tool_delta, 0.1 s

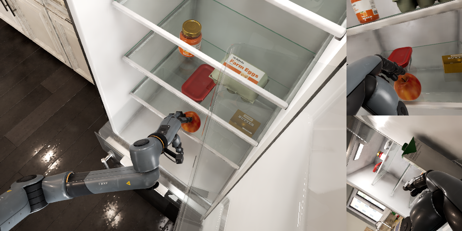R -138 536 -191, -58 -15 80, 81 -2 59, 96, tips 17 -13 122, 29 106 124, 6 107 125, -18 107 121. L 65 878 390, 45 89 12, -16 21 -96, 96, tips 17 13 122, 29 -106 123, 6 -107 125, -18 -107 121. Camera 1894, 3 88 47, 100 -4 0

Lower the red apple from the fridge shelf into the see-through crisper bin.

R500500500 L499473517499499500500
